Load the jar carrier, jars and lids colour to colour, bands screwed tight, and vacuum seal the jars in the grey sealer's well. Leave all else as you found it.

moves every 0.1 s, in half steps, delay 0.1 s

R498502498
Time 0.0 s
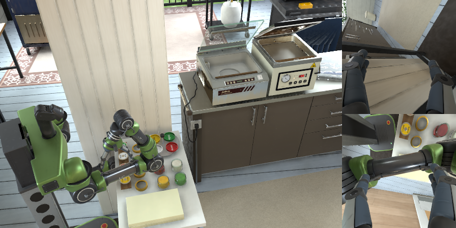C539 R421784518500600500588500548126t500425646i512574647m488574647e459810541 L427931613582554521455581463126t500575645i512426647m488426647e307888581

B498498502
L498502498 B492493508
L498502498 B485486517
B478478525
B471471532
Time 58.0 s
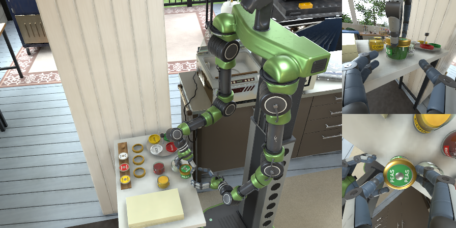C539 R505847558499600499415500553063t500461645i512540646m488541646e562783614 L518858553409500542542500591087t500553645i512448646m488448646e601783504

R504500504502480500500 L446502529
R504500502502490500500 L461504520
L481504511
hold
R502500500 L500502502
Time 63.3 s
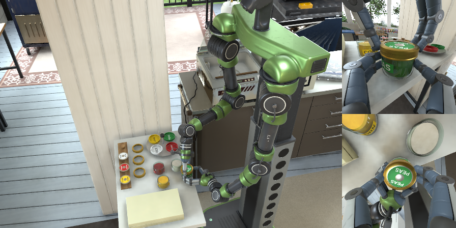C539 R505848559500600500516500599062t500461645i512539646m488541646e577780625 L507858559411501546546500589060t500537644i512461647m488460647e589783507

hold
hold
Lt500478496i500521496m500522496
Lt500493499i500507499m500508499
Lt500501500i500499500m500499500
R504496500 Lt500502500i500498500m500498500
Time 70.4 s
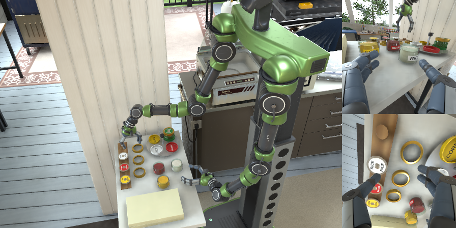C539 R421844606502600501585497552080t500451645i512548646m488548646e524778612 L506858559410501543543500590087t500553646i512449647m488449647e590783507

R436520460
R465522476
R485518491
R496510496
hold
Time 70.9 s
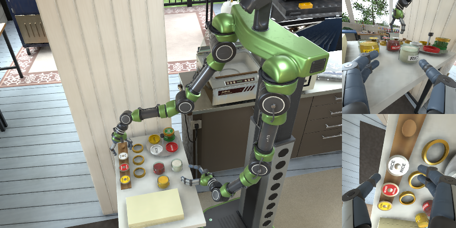C539 R410848599502600502584497554080t500451645i512548646m488548646e507770609 L506858559410501543543500590087t500553646i512449647m488449647e590783507

R502502498
hold
hold
hold
hold
hold
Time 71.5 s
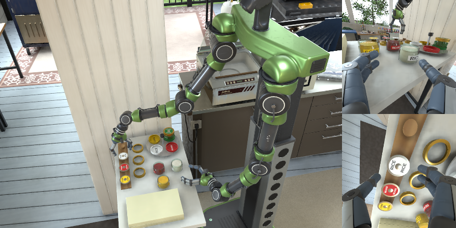C539 R410848598502600501584498554080t500451645i512548646m488548646e507770609 L506858559410501543543500590087t500553646i512449647m488449647e590783507

R504500500
hold
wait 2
R502510500t500503500i500498500m500498500
R502524500500500502500t500510500i500493500m500493500
R500542502t500504500i500497500m500498500
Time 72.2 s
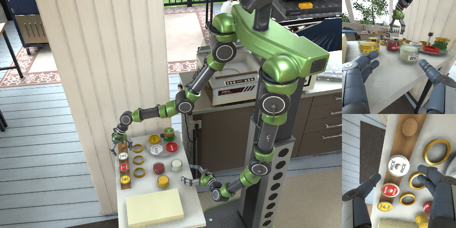C539 R410849598502600501584498554078t500452645i512547646m488547646e507770609 L506858559410501543543500590087t500553646i512449647m488449647e590783507

R500552502498500502500t500510500i500492500m500492500
R500546502t500497500i500501500m500501500
R502534500m500501500
R502518500
Rm500501500
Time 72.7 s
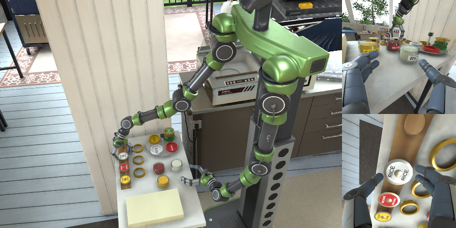C539 R409858599501600501584499554071t500456645i512543646m488544647e503767609 L506858559410501543543500590087t500553646i512449647m488449647e590783507

hold
hold
Rt500505500i500496500m500496500
Ri500495500m500495500
Rt500506500i500495500m500495500
Rt500501500i500499500m500499500
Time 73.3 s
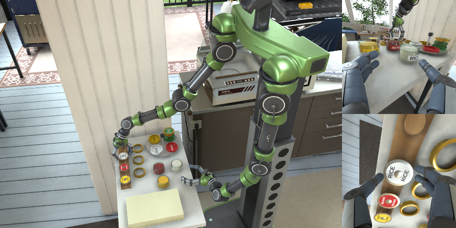C539 R410859599501600500584499554066t500458645i512541646m488541647e502767609 L506858559410501543543500590087t500553646i512449647m488449647e590783507

Rt500502500i500499500m500499500
Rt500502500i500497500m500497500
R502500498i500499500m500499500
R504488498i500498500m500499500
R512476495t500502500m500499500
R543470485500498500500
R577472475
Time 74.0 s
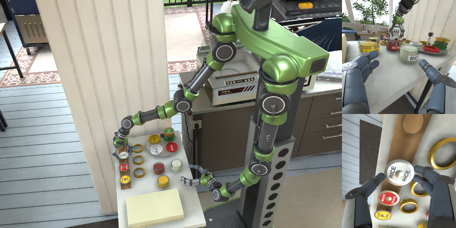C539 R410856598501600500584499554061t500461645i512539646m488539647e504768609 L506858559410501543543500590087t500553646i512449647m488449647e590783507

R606476468i500498500
R616476465500498500500
R620476463500496500500
R618478463
R618480463500496498500
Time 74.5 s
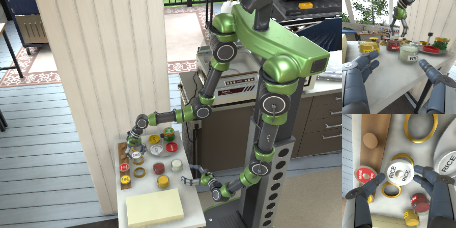C539 R434850591500600501583499556060t500461645i512539646m488538647e530780608 L507858559410501543543500590087t500553646i512449647m488449647e590783507

R618480463500496498500
R618480463
R618480463500496498500
R618480465
R618480465500496500500
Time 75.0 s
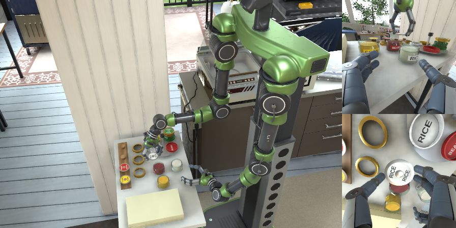C539 R460845583501600501581498558060t500461645i512539646m488538647e555783610 L506858559410501543543500590087t500553646i512449647m488449647e590783507

R618480465
R618480463500496500500
R614482465
R606486468500496498500
R575500478
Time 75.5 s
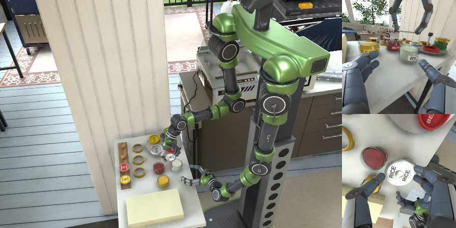C539 R486840575501600502580498560060t500461645i512539646m488538647e576781619 L507858559410501543543500590087t500553646i512449647m488449647e590783507

R541514488
R518518495
R506514498
R502508498
hold
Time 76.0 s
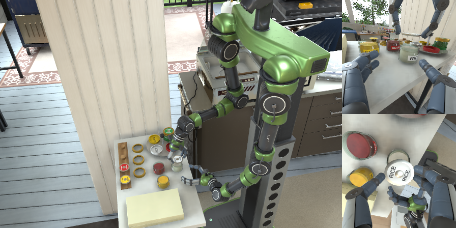C539 R493842573501600502579498561060t500461645i512539646m488538647e581778625 L506858559410501543543500590087t500553646i512449647m488449647e590783507

hold
hold
R500510504
R496520508
R493534512
R491542513
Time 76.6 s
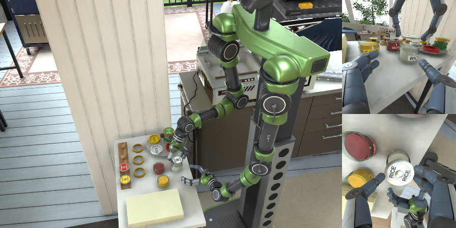C539 R493844573502600502579498561060t500461645i512539646m488538647e581779624 L507858559410501543543500590087t500553646i512449647m488449647e590783507

R494540508
R498530506
R500516502
hold
hold
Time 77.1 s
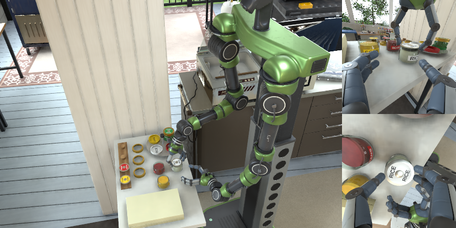C539 R492851575502600502579498561060t500461645i512539646m488538647e581779623 L506858559410501543543500590087t500553646i512449647m488449647e590783507

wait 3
R500502500
hold
hold
Rt500501500i500499500
Rt500500501i500499500
Rt500498500i500502500m500502500
R500500500t500497500i500503500m500503500
R500486500t500496500i500505500m500505500
R494470500t500492500i500508500m500508500
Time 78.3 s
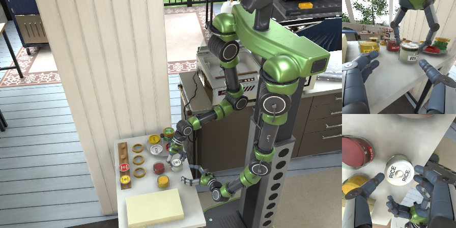C539 R492851575501600502579498561064t500459645i512541646m488540647e580779623 L506858559410501543543500590087t500553646i512449647m488449647e590783507

R466460498500494500500m500507500
R432462494500490500500
R399478492498484500500t500497500
R381496489498482500500
R371506490500480502500t500499500m500501500
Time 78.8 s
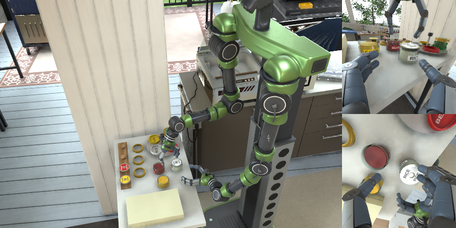C539 R479844574501600501575498566079t500451646i512548646m488547647e573781617 L507858559410501543543500590087t500553646i512449647m488449647e590783507

R369508490500480502500
R371508490498480502500
R373508491498480502500
R377512491498480502500
R387516491500482502500
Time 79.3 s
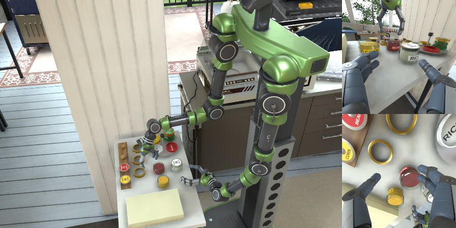C539 R449846571501600500564499577080t500451646i512548646m488548647e546783608 L506858559410501543543500590087t500553646i512449647m488449647e590783507

R422524495500488502500
R460530496
R490526499
R500516500
hold
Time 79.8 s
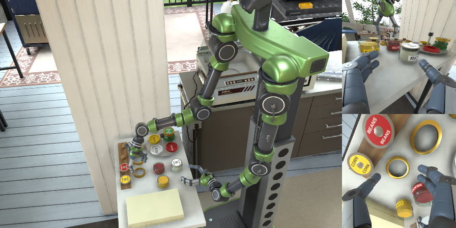C539 R436851570500600500558500581080t500451646i512548646m488548647e529779604 L506858559410501543543500590087t500553646i512449647m488449647e590783507

hold
hold
hold
R502512496
R504524492
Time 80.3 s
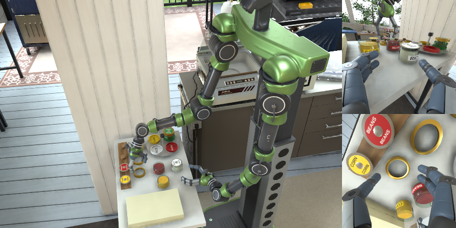C539 R436851570500600500558500581080t500451646i512548646m488548647e529779604 L506858559410501543543500590087t500553646i512449647m488449647e590783507

R505542490
R504552492500498500500
R504550494
R502538498
R502522500
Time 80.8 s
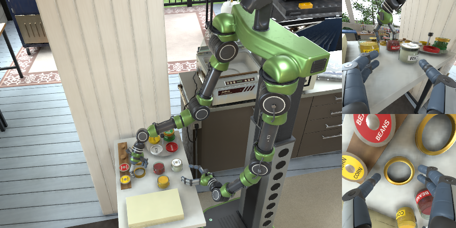C539 R436861568500600500558500582080t500451646i512548646m488548647e526778603 L506858559410501543543500590087t500553646i512449647m488449647e590783507

hold
hold
hold
Rt500505500i500495500m500495500
hold
Rt500505500i500495500m500495500
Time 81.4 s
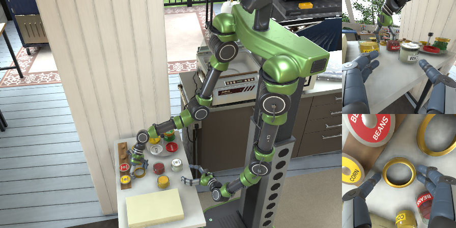C539 R436862568500600500558500582076t500453646i512546646m488546647e525778603 L506858559410501543543500590087t500553646i512449647m488449647e590783507

Rt500505500i500495500m500495500
Rt500505500i500495500m500495500
Rt500505500i500495500m500495500
Rt500505500
Rt500517497i500487498m500487498
Rt500529493i500479496m500479496
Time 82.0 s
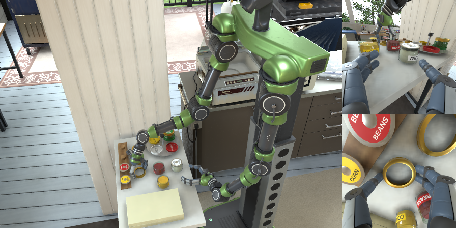C539 R436862568500600500558500582066t500458646i512541647m488541647e525778603 L506858559410501543543500590087t500553646i512449647m488449647e590783507

Rt500532491i500476495m500476495
R502492500t500532491i500474495m500473495
R502476500
R508450500500496500500t500531492
R520422501500488500500
